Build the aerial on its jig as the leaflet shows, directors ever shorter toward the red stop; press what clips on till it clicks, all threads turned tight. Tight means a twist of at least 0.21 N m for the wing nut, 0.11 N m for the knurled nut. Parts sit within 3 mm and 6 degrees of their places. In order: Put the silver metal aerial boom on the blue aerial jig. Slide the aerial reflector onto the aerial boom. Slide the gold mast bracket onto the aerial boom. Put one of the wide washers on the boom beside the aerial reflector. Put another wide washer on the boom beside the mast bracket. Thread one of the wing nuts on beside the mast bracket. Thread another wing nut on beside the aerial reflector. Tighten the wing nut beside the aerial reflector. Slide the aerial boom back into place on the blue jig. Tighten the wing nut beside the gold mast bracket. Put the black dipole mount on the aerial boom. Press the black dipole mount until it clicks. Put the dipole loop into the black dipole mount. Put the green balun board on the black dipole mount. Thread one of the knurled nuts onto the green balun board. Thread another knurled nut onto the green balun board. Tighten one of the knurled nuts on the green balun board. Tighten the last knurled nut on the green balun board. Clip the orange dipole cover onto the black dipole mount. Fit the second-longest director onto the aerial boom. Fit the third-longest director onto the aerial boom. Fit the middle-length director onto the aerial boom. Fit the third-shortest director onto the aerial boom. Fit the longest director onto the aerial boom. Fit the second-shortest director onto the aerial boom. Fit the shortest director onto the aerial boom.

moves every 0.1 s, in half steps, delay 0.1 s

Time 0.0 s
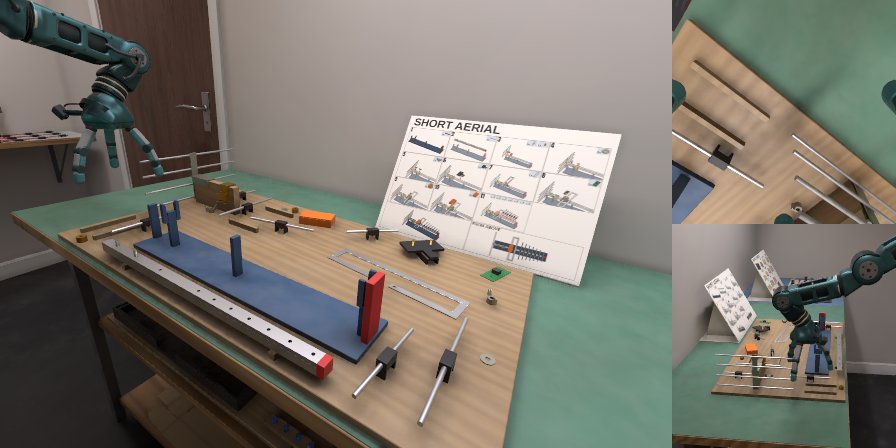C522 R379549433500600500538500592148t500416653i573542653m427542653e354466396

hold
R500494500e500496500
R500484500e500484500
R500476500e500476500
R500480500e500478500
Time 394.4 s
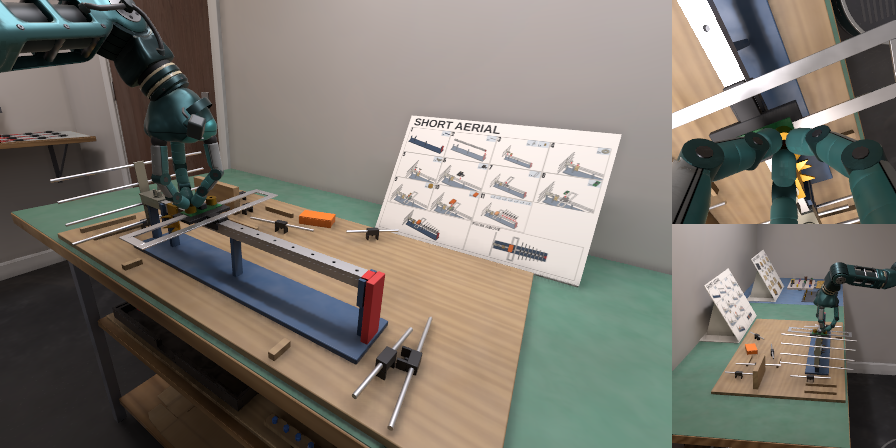C522 R443543375499600501401499513005t500489652i509505652m491505652e412485313

R500510500497628499500
R500506500497602499500
R500498500497554499500i500500501
R500494500497490499500t500501500m498501502
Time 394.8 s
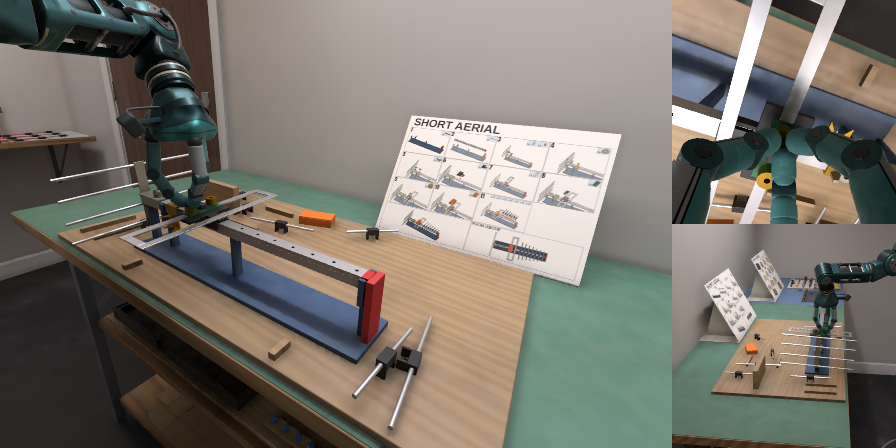C522 R443543375500600501429499571005t500488653i509505652m492505652e415477323

R500494500497430499500
R498496497500392500500m499500500
R500498496500378500500i499500499
R501500494500374500500
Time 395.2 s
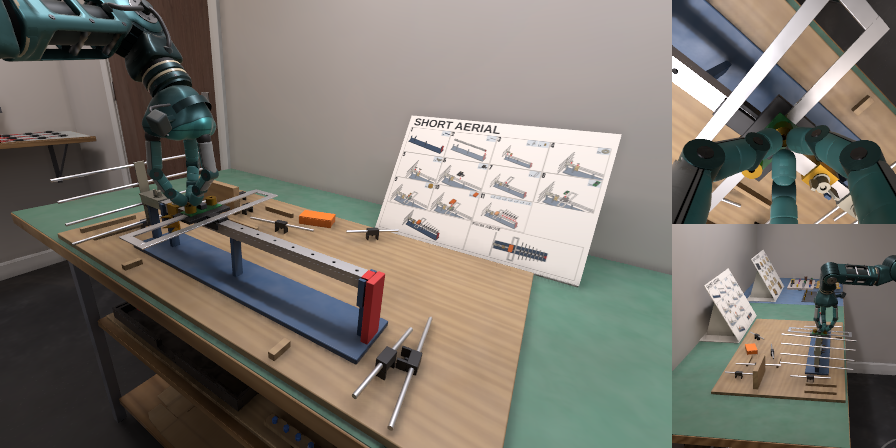C522 R443542375499600500403499525006t500489652i510506653m490506653e413482317

R502500499500374500500
R502500499502376499500
R502500499502380499500
R502504499502404499500
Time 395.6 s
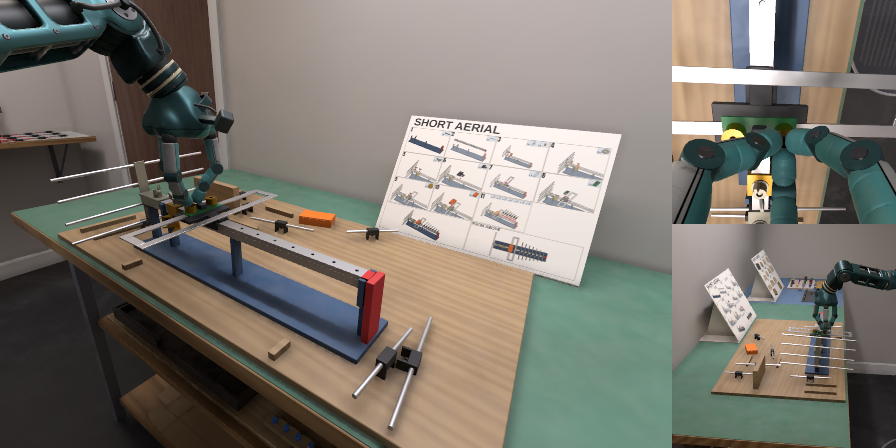C522 R443542375500600499420499440005t500489652i509505652m490506653e411491303

R500512500503448501500
R499516498501504502500
R499512498498560501500
R500512500498600501500
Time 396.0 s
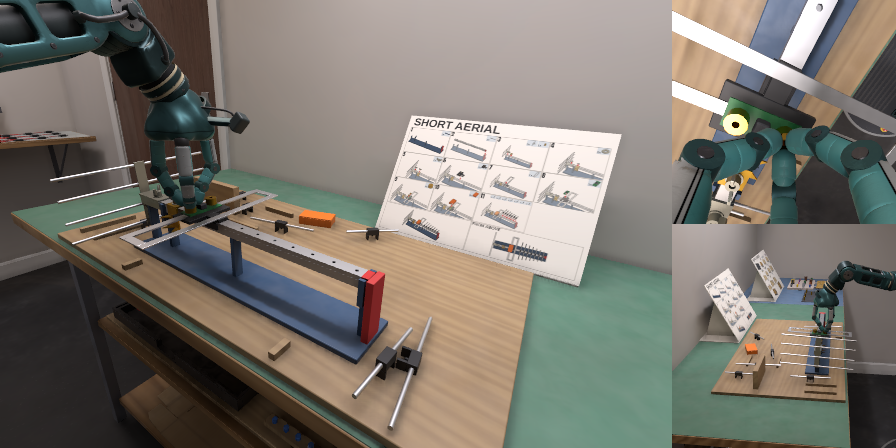C522 R443543374500600500430500429005t500489653i509505652m491505652e412492300

R500512500498620501500
R500512500500626500500
R500512500497628499500
R500512500497628499500i500500501
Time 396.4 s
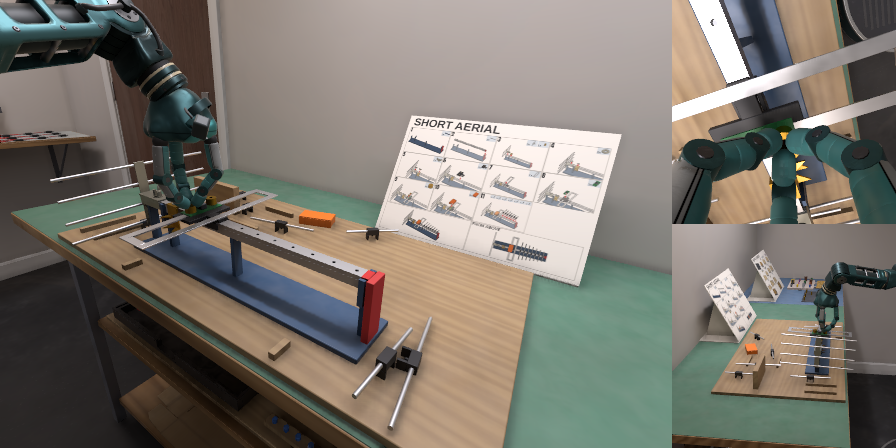C522 R443543375499600501400499506005t500489653i509505652m491505652e412486311

R498510501497628499500
R500508500497614499500
R500500500497568499500
R500494500497510499500
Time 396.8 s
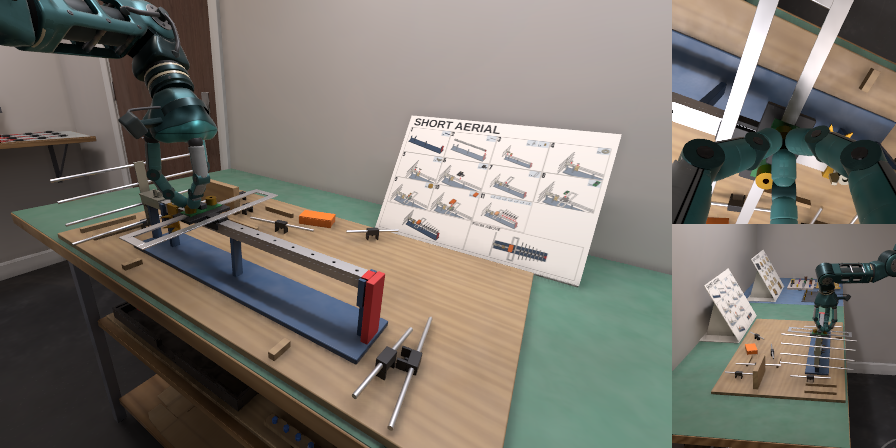C522 R443543375500600501428499569005t500489653i509505652m491505652e415478322

R500494500497446499500
R500496500498400501500
R500498496500380500500i500500499
R500498496502376499500
